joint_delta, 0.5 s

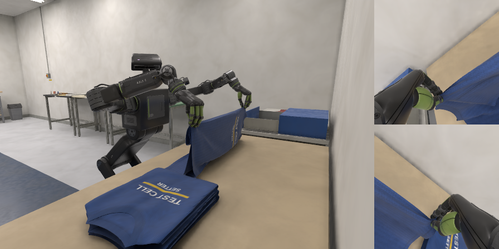R joints 108 58 -86 94 77 -76 37, 564 -305 1031, 6 1 -100, 100 1 6, 0, tips 14 37 125, 22 52 126, 4 51 126, -13 47 121, -27 49 109. L joints 113 59 -92 94 -101 73 -143, 562 313 1034, 6 0 -100, -100 0 -6, 0, tips 16 -37 125, 22 -52 126, 7 -52 126, -13 -47 122, -28 -49 109. Torso joints 310. Base. Camera 984 -1020 1202, -53 82 -21, 84 54 0

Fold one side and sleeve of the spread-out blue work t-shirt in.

R501503501503500498500500t505533484i497478490m501490495r500500500l500501500 L500500500500500500500499t503463482i497520491m498512494r500499500l500500500 B500500500
